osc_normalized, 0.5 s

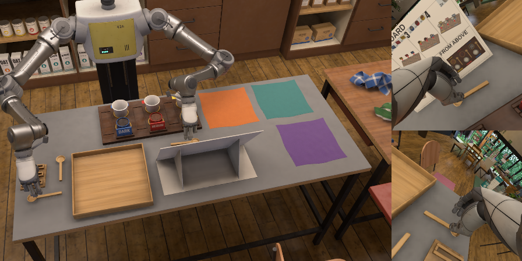R 803 -409 891, 3 1 -100, 100 -1 3, 27, tips 15 29 134, 25 72 135, 7 72 135, -11 43 72. L 656 246 892, 3 0 -100, -100 8 -3, 26, tips 15 -29 134, 25 -72 136, 7 -72 135, -11 -43 71. Base. Camera 1811 -68 2231, -64 20 -74, 26 97 3

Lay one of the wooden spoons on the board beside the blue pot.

[0.003, 0.000, -0.181, -0.006, -0.002, 0.006, 0.49, 0.000, 0.000, 0.000, 0.000, 0.000, 0.000, 0.000, 0.000, 0.000, 0.000, 0.000, 0.000, -0.001, 0.003, -0.107, 0.000, 0.000, 0.000, 0.48, 0.000, 0.000, 0.000, 0.000, 0.000, 0.000, 0.000, 0.000, 0.000, 0.000, 0.000, 0.000, 0.000, 0.000, 0.000]
